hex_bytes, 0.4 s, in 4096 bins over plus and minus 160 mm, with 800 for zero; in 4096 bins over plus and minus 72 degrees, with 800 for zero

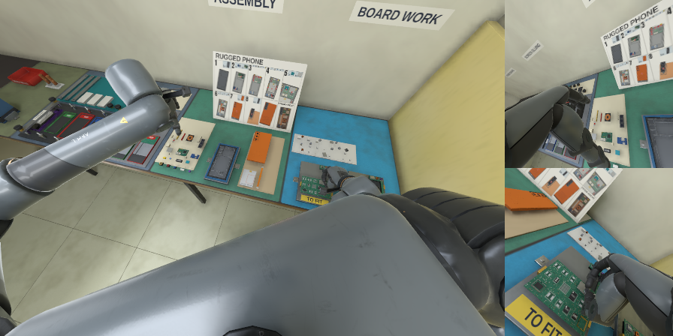R 299 633 272, 0 100 1, 14 -1 99, 0, tips 17 35 108, 25 56 110, 6 45 64, -13 42 57. L -253 408 409, 0 100 0, 34 0 -94, 96, tips 17 13 122, 29 -106 123, 6 -107 125, -18 -107 121. Base. Camera 676, 0 88 48, 100 0 0

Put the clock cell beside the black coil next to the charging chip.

71364C8428067FF80BFFF800800800800800800800800800800800800800800800800800800000800800800800800800800800800800800800800800800
